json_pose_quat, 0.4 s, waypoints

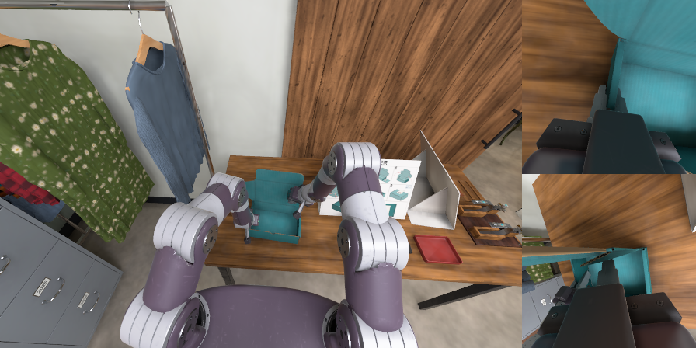R 545 -94 155, 40 31 -86, -9 -92 -37, 0. L 514 89 28, 52 -5 -85, -9 -100 0, 14. Base. Camera 19 5 905, 67 5 -74, 7 -100 0
{"right": {"position": [0.545, -0.094, 0.155], "rotation": [0.178, -0.961, 0.081, -0.193], "gripper": 0.000}, "left": {"position": [0.514, 0.089, 0.028], "rotation": [0.013, 0.962, -0.045, 0.270], "gripper": 0.014}, "base": [0.000, 0.000, 0.000]}

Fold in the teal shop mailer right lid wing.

{"right": {"position": [0.568, -0.090, 0.156], "rotation": [0.191, -0.960, 0.079, -0.190]}, "left": {"position": [0.512, 0.088, 0.022], "rotation": [0.011, 0.962, -0.043, 0.269], "gripper": 0.008}}
